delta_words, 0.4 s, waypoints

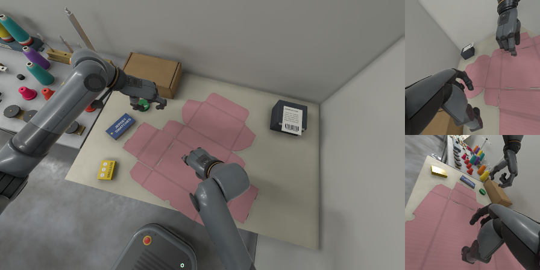R 10 619 132, 2 100 0, -63 1 78, 34, tips 17 12 121, 27 80 122, 6 44 73, -13 40 65. L -152 556 333, 6 100 -1, -99 6 -15, 24, tips 17 -18 112, 26 -73 108, 6 -44 74, -13 -41 66. Base. Camera 695, 5 92 39, 100 -5 0

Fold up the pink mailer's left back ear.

R right 0 open 9t500494498i500506498m500500502r500501501 L right 65 down 70 near 1 tipaway 1 cw 25 tipright 2 open 3t500501496i500496501m500500501r500500501 B500500500
